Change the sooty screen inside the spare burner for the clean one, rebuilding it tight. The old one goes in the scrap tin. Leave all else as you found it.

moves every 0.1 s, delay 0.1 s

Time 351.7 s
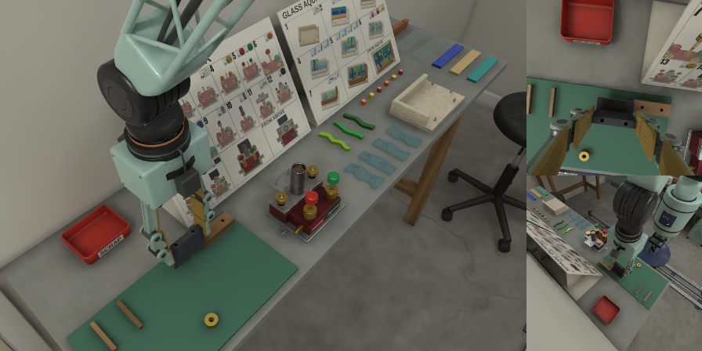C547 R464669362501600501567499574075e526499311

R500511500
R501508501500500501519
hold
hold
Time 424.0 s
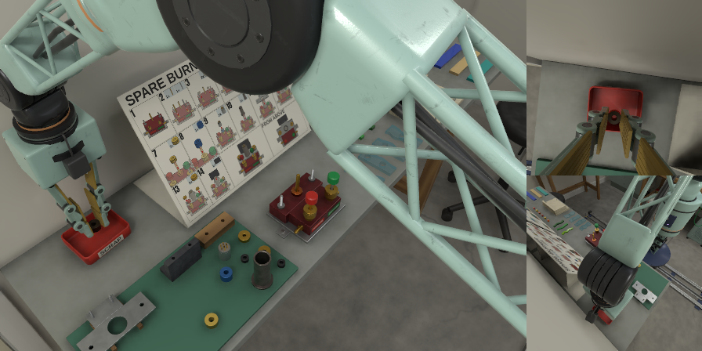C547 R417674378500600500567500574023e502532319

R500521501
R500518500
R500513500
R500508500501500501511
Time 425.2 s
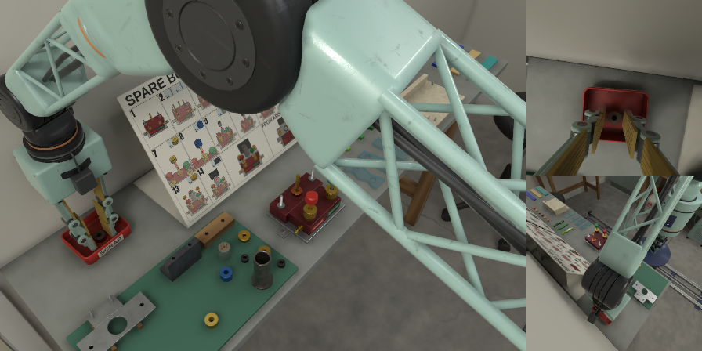C547 R417683378500600500567500574034e500537320

R505476496
R517469487
R529473478
R537478472
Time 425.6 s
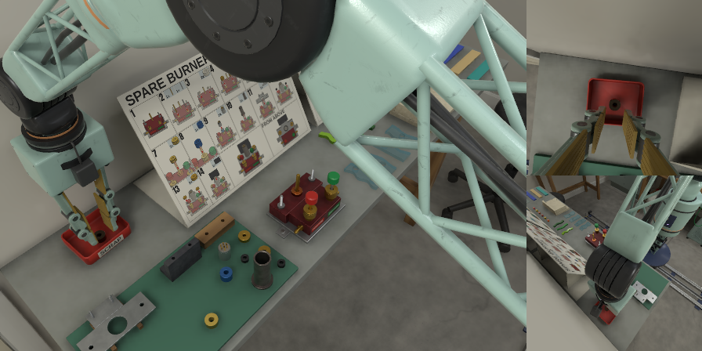C547 R422674374499600500567500574034e504529318

R540483470
R541489470
R542492469
R542495469
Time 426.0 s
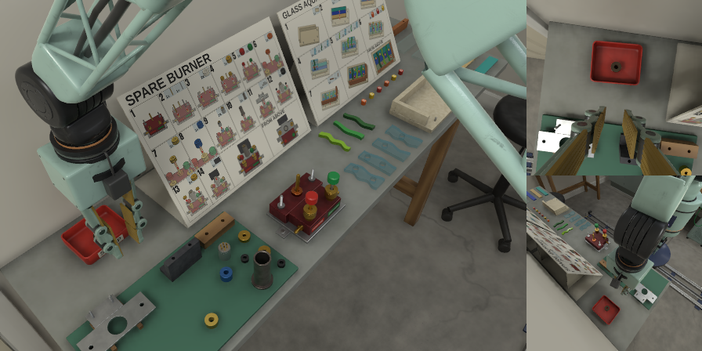C547 R439667361498600502567500574034e514509310

R542497468
R542499469
R541502469
R541506469
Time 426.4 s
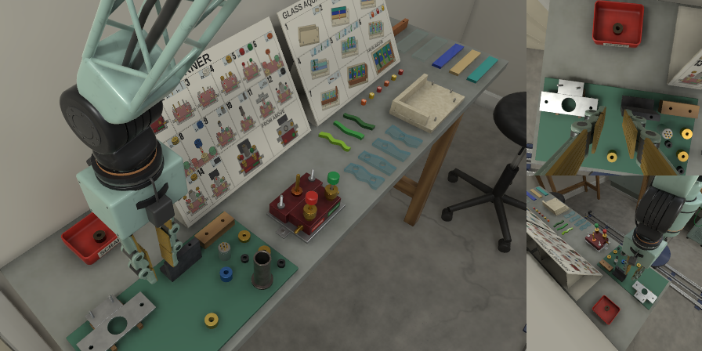C547 R457666348498600502567500574034e524496303

R541509469
R537513473
R531517478
R520519485
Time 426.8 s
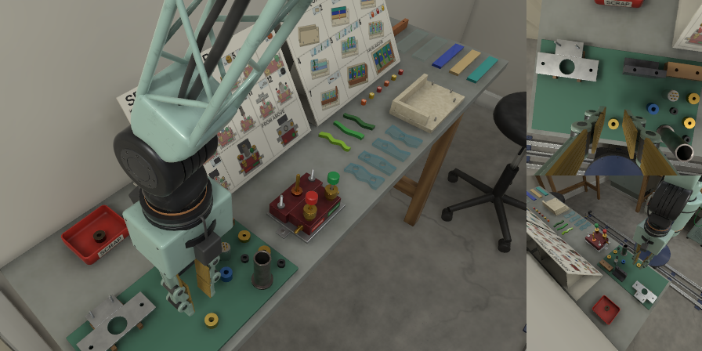C547 R474671336498600501567500574034e530488298

R510518492
R504511497
R501504500
R500500500
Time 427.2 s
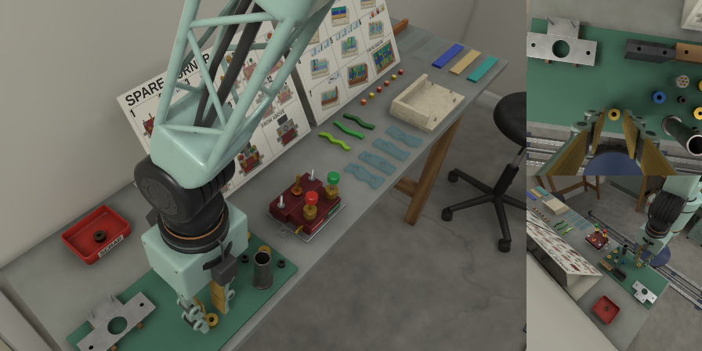C547 R478677332500600500567500574034e528490299

hold
hold
hold
R500507500
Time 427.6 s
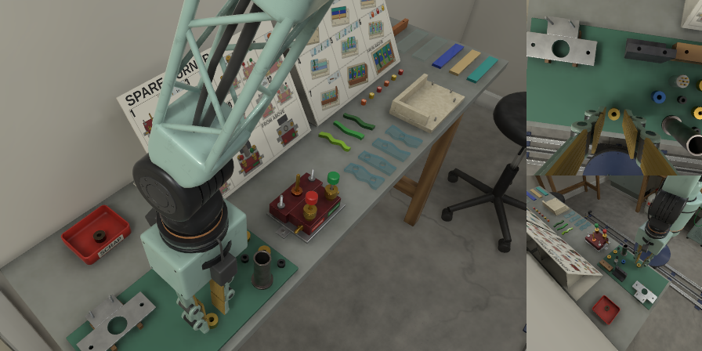C547 R478677332500600500567500574034e528491299

R500513500
R500514500
R500508500
R500504500
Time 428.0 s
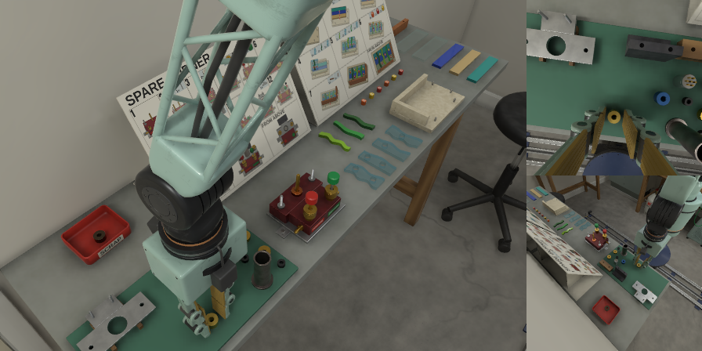C547 R478681332500600500567500574034e525493301

hold
hold
R500499500500500500466
hold
hold
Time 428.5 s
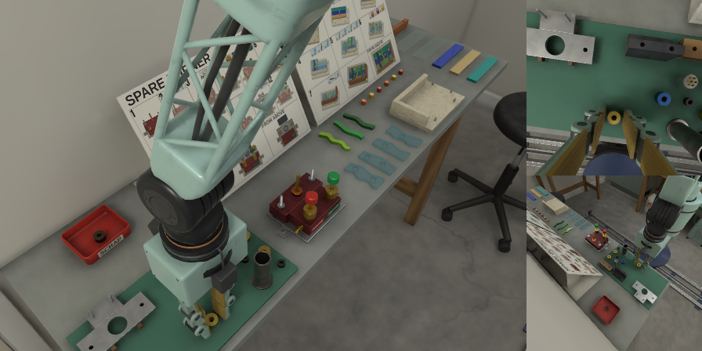C547 R478682332500600500567500574034e525494301

hold
hold
hold
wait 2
R501491501
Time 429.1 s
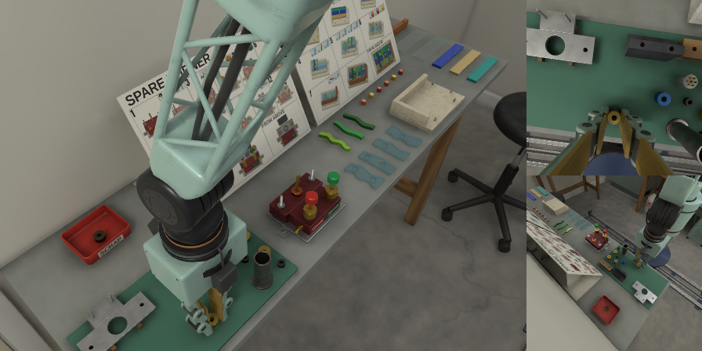C547 R478682332500600500567500574023e525494301

R502480503
R507469510
R511465519
R516467528
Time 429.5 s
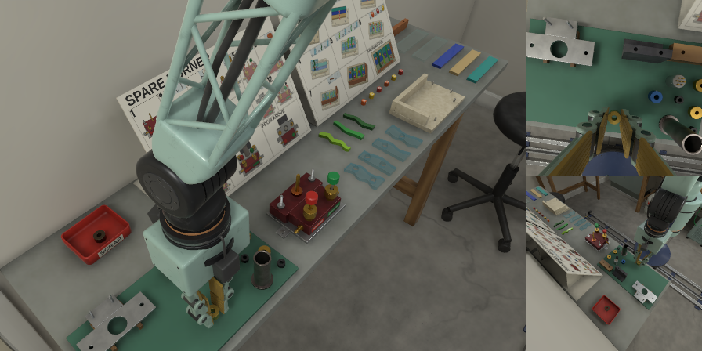C547 R479674334500600501567500574023e530489299

R519472534
R522478538
R524481540
R525486541
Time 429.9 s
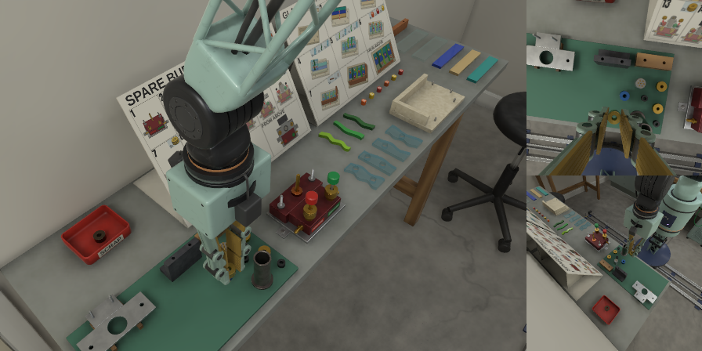C547 R487661348499600499567501574023e542483303

R525489542
R525491543
R525494543
R525496543
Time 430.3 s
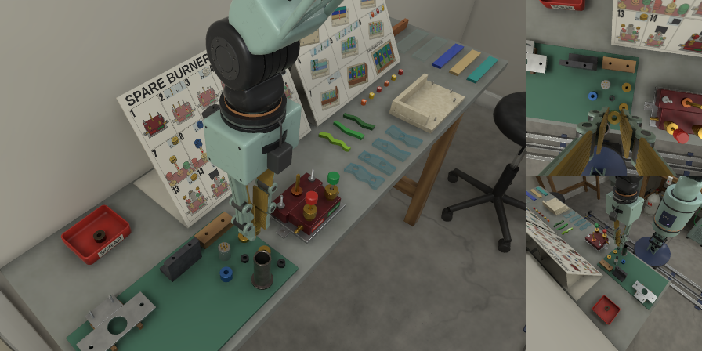C547 R498656366499600499567502574023e551482311

R525498543
R525500543
R525502543
R523504540
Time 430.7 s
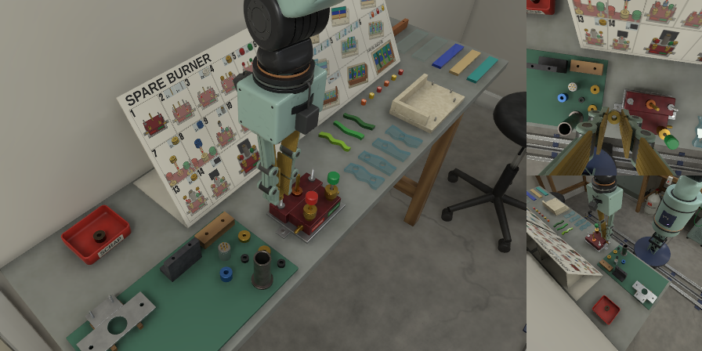C547 R509655385499600498567502574023e558485321

R521506535
R516509527
R510510517
R504507508
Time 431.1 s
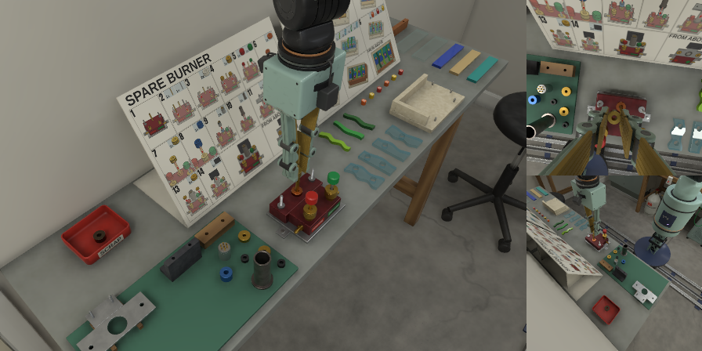C547 R518657400500600498567502574023e562489330

hold
hold
hold
R500503500
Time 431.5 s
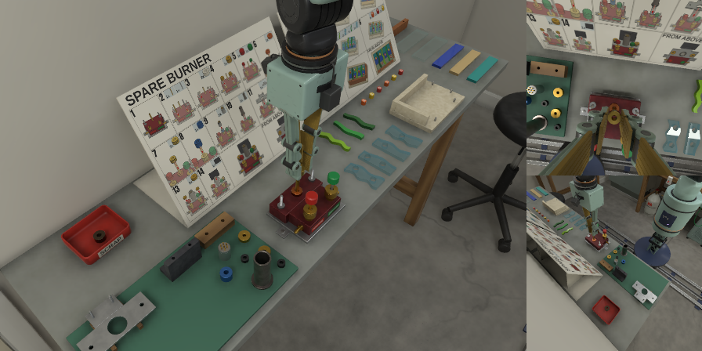C547 R519659402500600500567500574023e562490331

R500505500
R499507501
R500509500
R500514500
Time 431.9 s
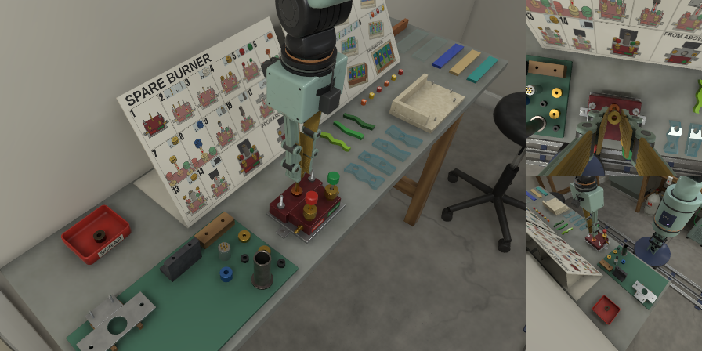C547 R519661402500600500567500574023e561491332

R500519500
R500521500
R500521500
R500515500
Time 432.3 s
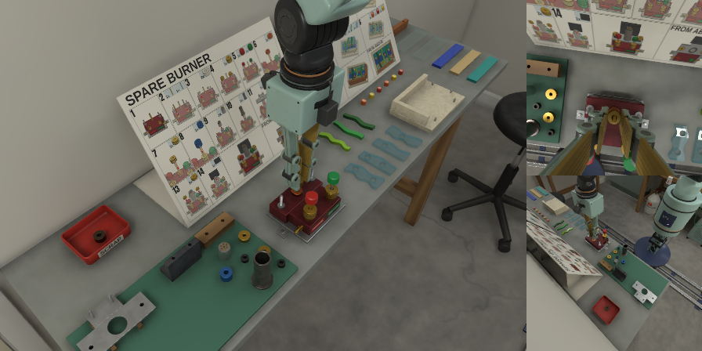C547 R519668402500600499567500574023e559495336

R500509499
hold
R500501500
hold
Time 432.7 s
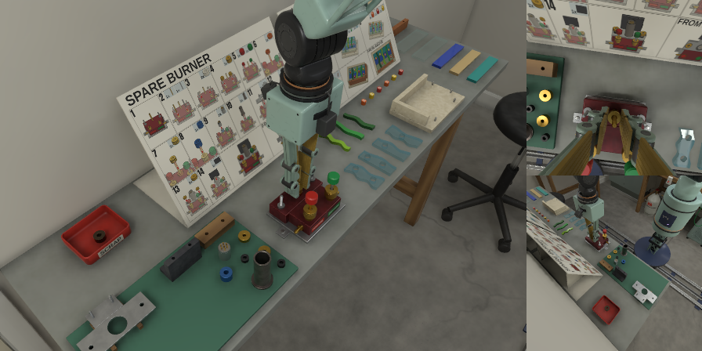C547 R519672402500600500567500574023e558497338

hold
R500501500500500500511
hold
hold
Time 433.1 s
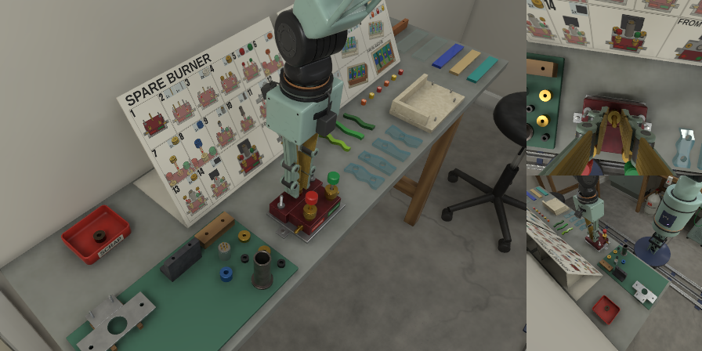C547 R519672402500600500567500574023e558497338

hold
hold
R500500500
R500493500
R500481500
